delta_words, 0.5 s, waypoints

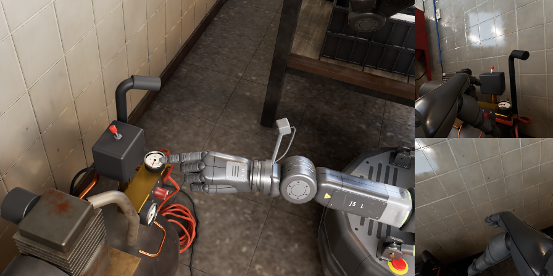R 158 440 963, -69 56 -46, -61 -12 78, 96, tips 15 -12 123, 21 106 124, 4 106 125, -13 107 122, -28 104 102. L -4 698 603, -69 58 43, 72 61 34, 72, tips 15 12 123, 15 -106 124, 6 -44 74, -10 -40 66, -21 -39 60. Camera 1211, 4 72 70, 100 -5 0

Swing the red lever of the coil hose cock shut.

R right 0 L right 76 down 58 near 24 tipaway 2 cw 2 tipleft 13 close 1t500500500i500500501m500500500r500500500l500500500
